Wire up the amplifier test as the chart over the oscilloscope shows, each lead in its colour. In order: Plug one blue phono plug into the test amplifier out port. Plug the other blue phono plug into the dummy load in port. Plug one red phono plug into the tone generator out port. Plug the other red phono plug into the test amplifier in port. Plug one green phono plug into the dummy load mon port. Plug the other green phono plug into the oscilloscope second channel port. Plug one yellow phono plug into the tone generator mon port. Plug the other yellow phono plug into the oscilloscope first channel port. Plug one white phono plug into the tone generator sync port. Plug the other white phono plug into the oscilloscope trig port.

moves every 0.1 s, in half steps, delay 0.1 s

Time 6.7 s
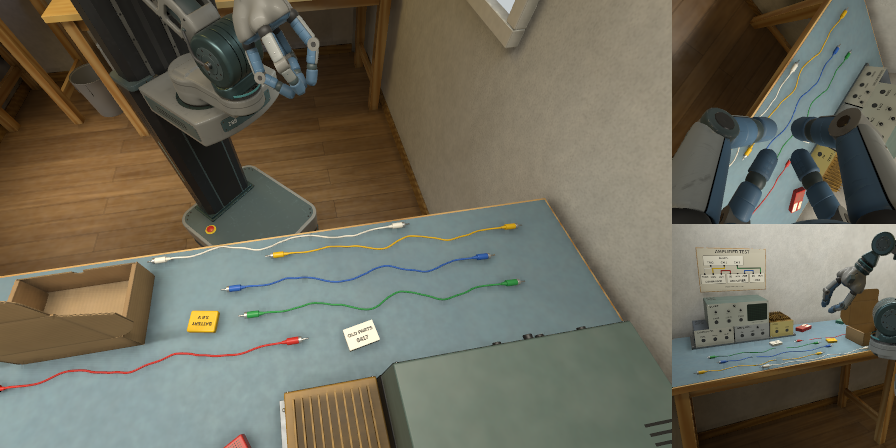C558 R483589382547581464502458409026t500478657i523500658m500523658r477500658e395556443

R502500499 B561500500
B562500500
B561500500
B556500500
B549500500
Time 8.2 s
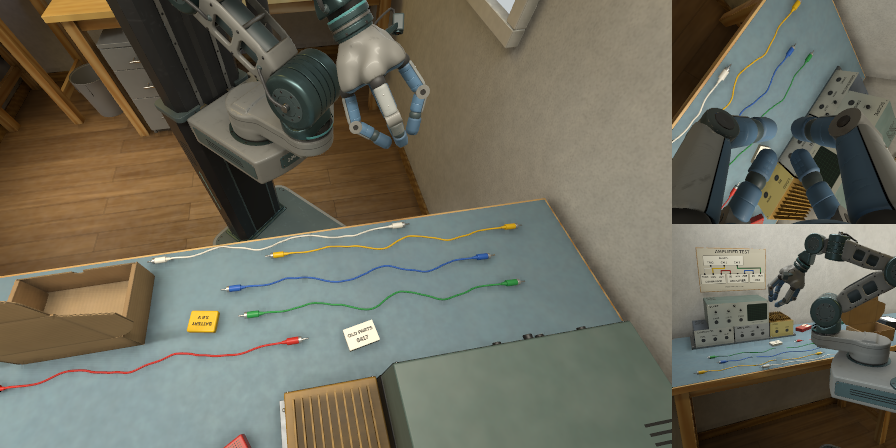C558 R525589351547581464502458409026t500478657i523500658m500523658r477500658e436556412

Re476500433
Re485500431
Re491498429
Re498498428
Re507498427
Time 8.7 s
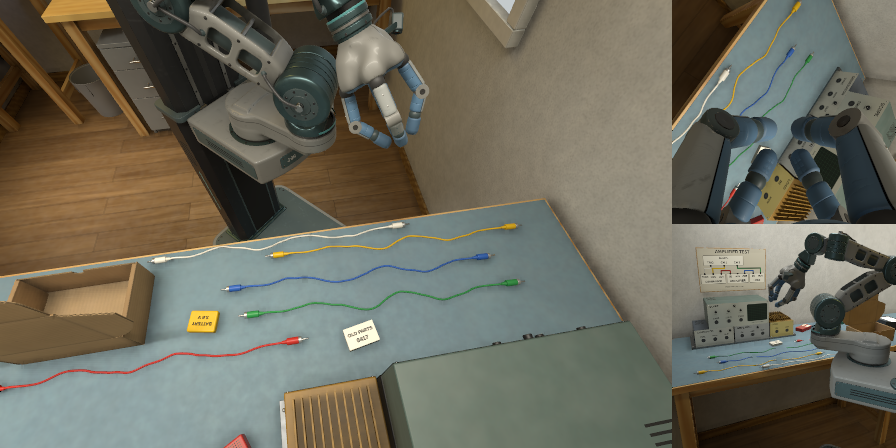C558 R524589351547581465502459409026t500478658i523500658m500523658r477500658e431557395

Re514498426
Re521498429
Re528498428
R502500499e533498432
R506504495e529494440
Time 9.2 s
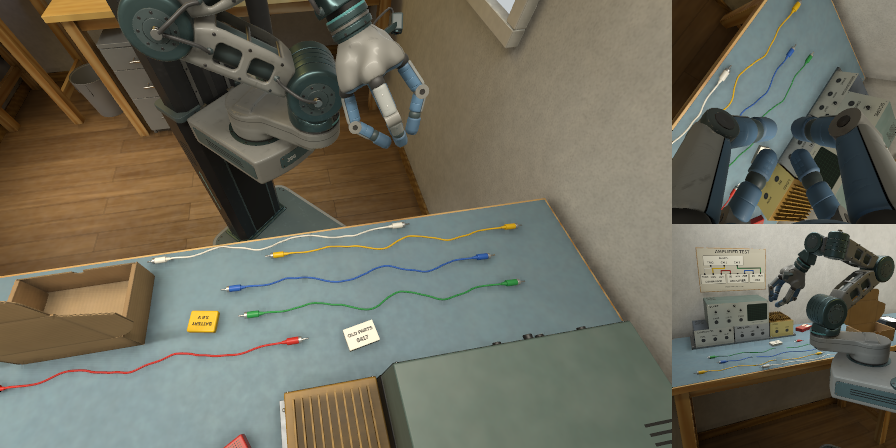C558 R524589351547581465502459409026t500478658i523500658m500523658r477500658e434557375

R510510493e520492450
R511512492498500501500e511490459
R512512493500498500500
R514508489499498498500
R517506482497498500500e500460444
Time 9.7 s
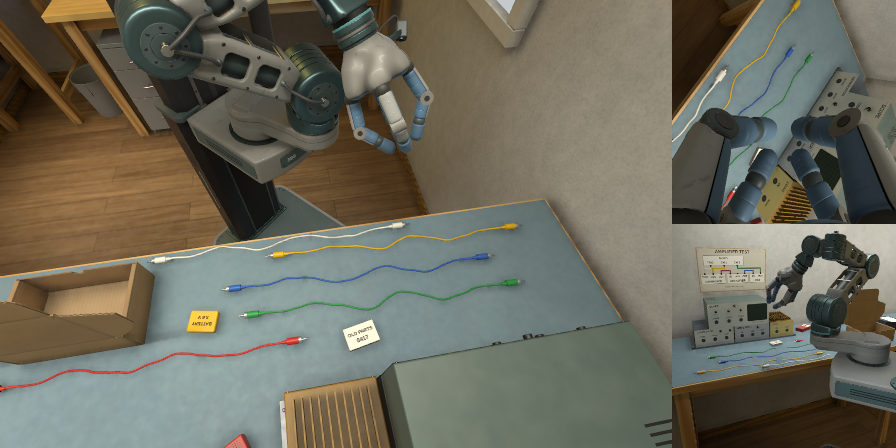C558 R527591349547581465503459409026t500478658i523500658m500523658r477500658e438555361

R515508486e497434430
R508516494499494498500e474436462
R514526492499488496500e440452541
R526534488498482494500e441460588
R538544474498476494500e477452598
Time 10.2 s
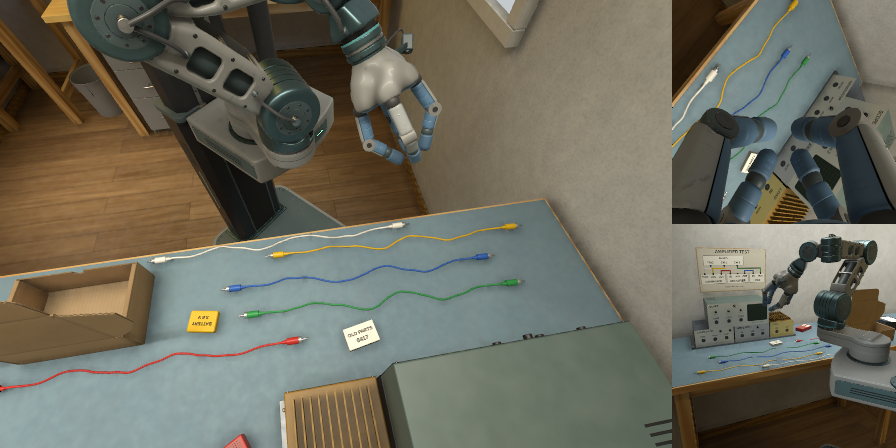C558 R531595346549580465506456410026t500478658i523500658m500523658r477500658e434541355

R550550464498470491500e519440578
R557560459500466490500e557440545
R560562457500462487500e581454504
R562562453499462486500e592474472
R562562453499464486500e598496450
